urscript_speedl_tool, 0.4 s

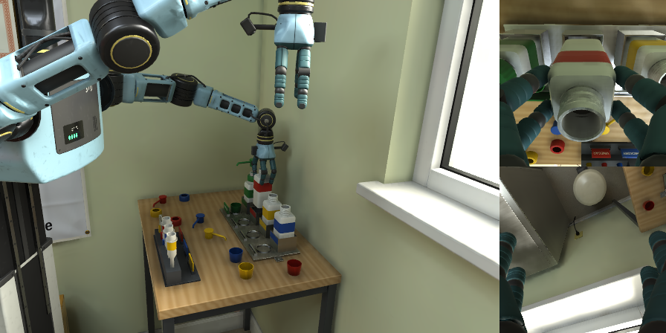R 74 80 670, 0 100 0, 7 0 100, 112, tips 19 -66 131, 19 66 131, -19 66 131, -19 -66 131. L 66 459 1290, 0 100 0, 34 0 -94, 50, tips 19 32 131, 19 -34 131, -19 -34 131, -19 33 131. Base. Camera 642, 1 31 95, 100 -4 0

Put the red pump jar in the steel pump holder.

speedl(in_tool([0.000, 0.000, 0.000, 0.00, 0.00, 0.00]), a=5) # right
rq_move(0) # right
set_thumb([0.000, 0.000, 0.000]) # right
set_index([0.000, 0.000, 0.000]) # right
set_middle([0.000, 0.000, 0.000]) # right
set_ring([0.000, 0.000, 0.000]) # right
speedl(in_tool([-0.001, 0.000, 0.076, -0.01, -0.02, 0.00]), a=5) # left
rq_move(175) # left
set_thumb([0.000, 0.000, 0.000]) # left
set_index([0.000, 0.000, 0.000]) # left
set_middle([0.000, 0.000, 0.000]) # left
set_ring([0.000, 0.000, 0.000]) # left
set_base([0.000, 0.000, 0.000])
